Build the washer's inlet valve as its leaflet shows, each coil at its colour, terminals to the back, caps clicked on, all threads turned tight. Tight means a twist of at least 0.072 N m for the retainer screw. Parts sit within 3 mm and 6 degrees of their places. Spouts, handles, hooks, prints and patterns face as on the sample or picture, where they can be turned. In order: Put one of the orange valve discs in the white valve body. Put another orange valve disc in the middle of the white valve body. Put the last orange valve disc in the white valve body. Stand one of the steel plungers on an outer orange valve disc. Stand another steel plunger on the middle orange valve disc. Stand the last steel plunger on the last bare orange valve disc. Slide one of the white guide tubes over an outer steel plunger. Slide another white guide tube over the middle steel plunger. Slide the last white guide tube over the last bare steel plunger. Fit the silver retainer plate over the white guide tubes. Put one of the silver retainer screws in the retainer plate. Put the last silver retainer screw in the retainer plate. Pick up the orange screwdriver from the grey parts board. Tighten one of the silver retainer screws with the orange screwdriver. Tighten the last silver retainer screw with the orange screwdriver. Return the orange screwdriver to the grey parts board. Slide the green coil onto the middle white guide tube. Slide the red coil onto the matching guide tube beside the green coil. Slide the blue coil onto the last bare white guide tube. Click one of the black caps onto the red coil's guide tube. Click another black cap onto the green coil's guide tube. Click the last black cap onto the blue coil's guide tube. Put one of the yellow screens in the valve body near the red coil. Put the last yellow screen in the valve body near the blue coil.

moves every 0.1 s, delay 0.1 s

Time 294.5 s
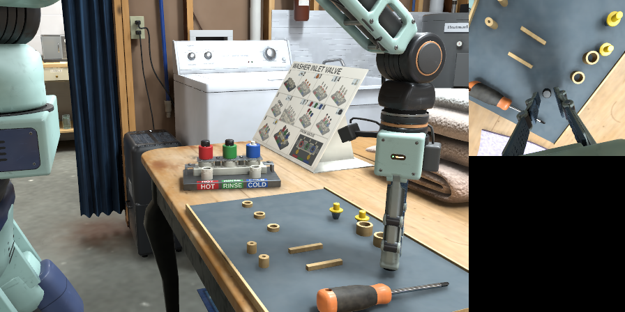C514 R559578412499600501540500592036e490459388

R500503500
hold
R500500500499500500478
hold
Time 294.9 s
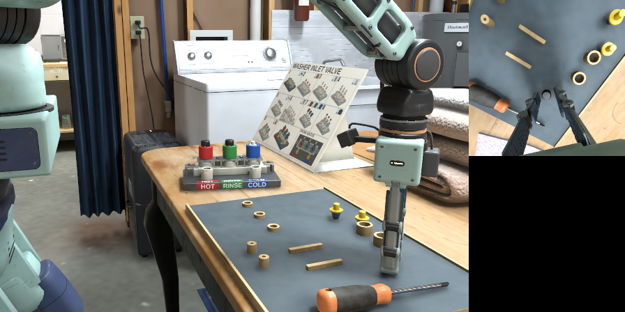C514 R559579412500600501540500592035e490459388

R500500500500500500500
hold
hold
hold
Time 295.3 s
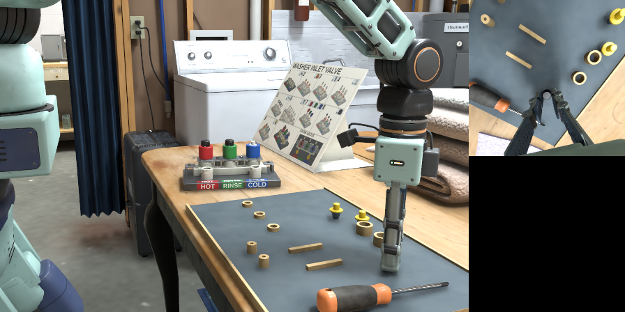C514 R559579412500600501540500592021e490459388

R500499500500500500492
R500492500
R500483501
R498469504
R497458508
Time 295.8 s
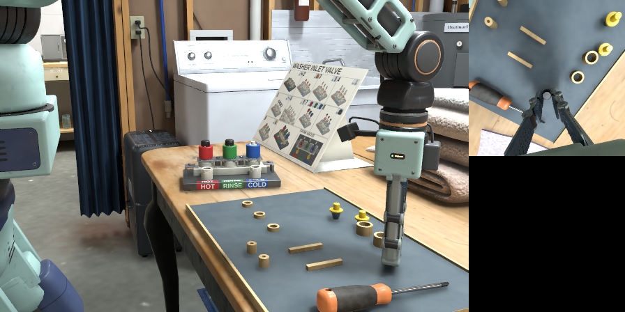C514 R559572413500600501540499592021e488454388

R494454514
R491457521
R489464529
R486471535
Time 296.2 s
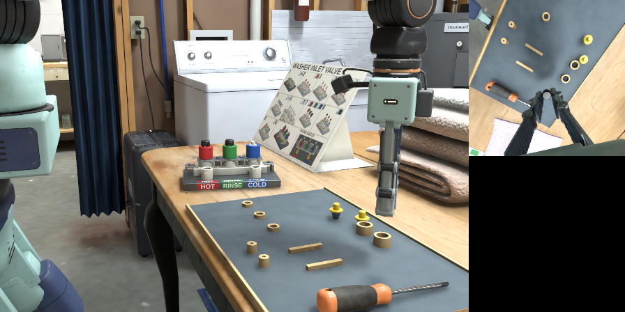C514 R556555420500600501540499592021e483442391

R484480540
R483486545
R482492548
R481496550
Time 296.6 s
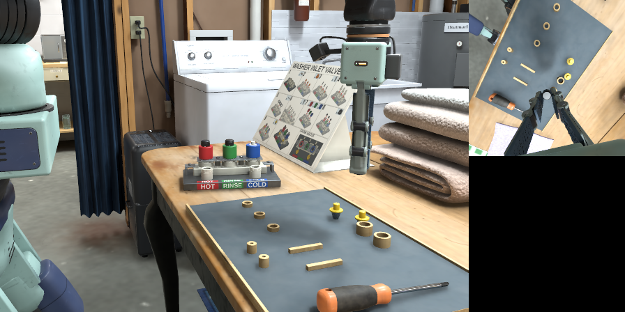C514 R549547438500600500540500592021e481435400

R480499550
R480500549
R481501549
R481500550
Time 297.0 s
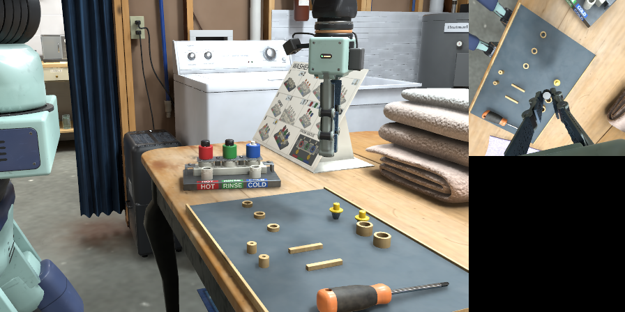C514 R539546459500600500540500592021e482432411

R481500550
R480500551501500500500
R481500550
R481500550
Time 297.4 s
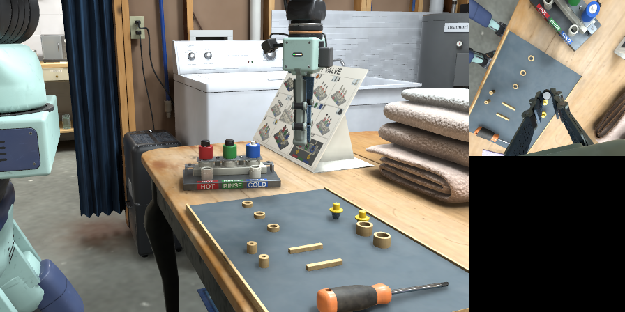C514 R531546482500600500540500592021e483432424

R480500549
R480500550e503508529
R480501551
R481503550
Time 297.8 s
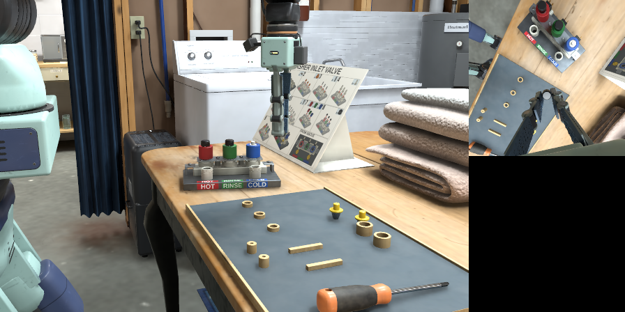C514 R522546503499600500540500592021e484435437

R480504551
R481507548
R484512541
R488516532
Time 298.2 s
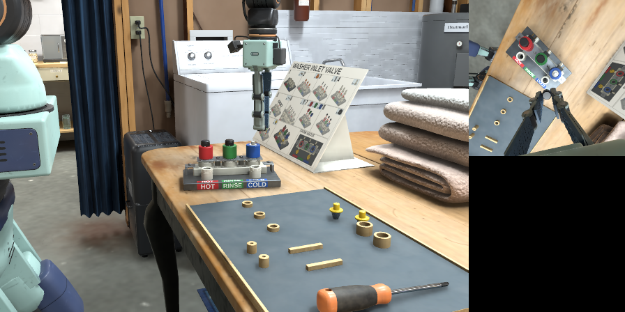C514 R513549524499600500540500592021e484442452

R493515519
R498511506
R500506501
R500504500
